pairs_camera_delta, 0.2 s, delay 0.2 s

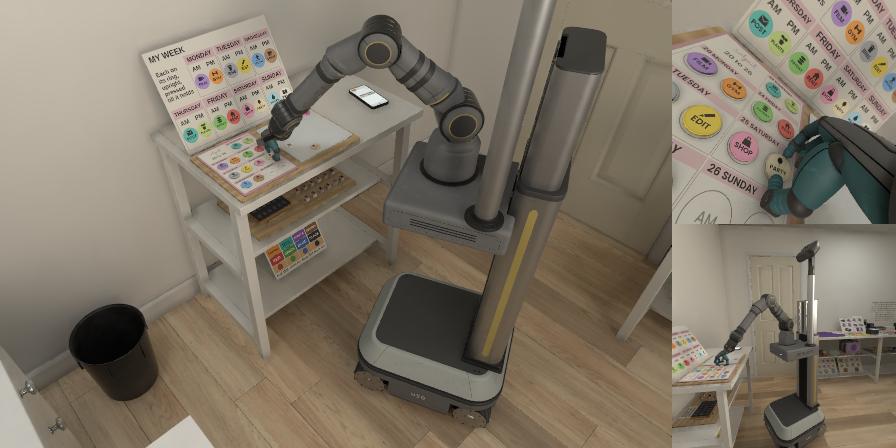R -186 -196 1470, 1 73 68, -49 -59 64, 14, tips 14 20 91, 14 57 92, 5 37 56. Base. Camera 877, -1 -73 -68

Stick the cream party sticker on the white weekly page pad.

position x=+1 y=+0 z=-1 rotation rx=+0.0 ry=-0.3 rz=-0.2 grip=+2 thumb thumb_x=+0 thumb_y=-1 thumb_z=+0 index index_x=+0 index_y=+2 index_z=+0 middle middle_x=+0 middle_y=+0 middle_z=+0 | base forward=+0 left=+0 turn_left=+0.0
